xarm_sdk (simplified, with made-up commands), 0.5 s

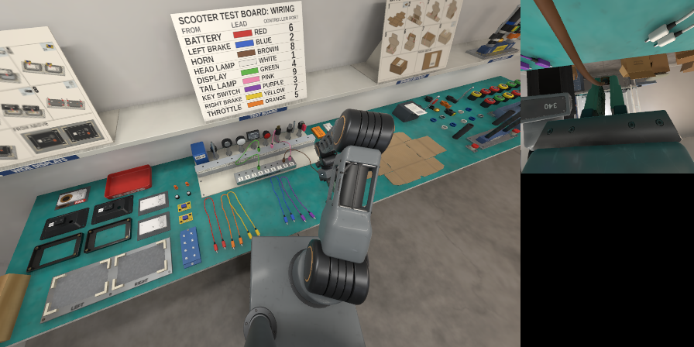R 404 -167 888, -59 -33 -74, 48 -88 1, 12. Base. Head 0 55. Camera 12 166 1559, 57 0 -82, 0 -100 0
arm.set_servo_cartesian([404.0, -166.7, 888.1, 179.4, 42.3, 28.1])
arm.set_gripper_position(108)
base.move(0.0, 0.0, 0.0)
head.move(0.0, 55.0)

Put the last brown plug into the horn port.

arm.set_servo_cartesian([441.8, -40.0, 971.8, 179.6, 19.1, 23.3])
arm.set_gripper_position(0)
head.move(-0.1, 54.9)
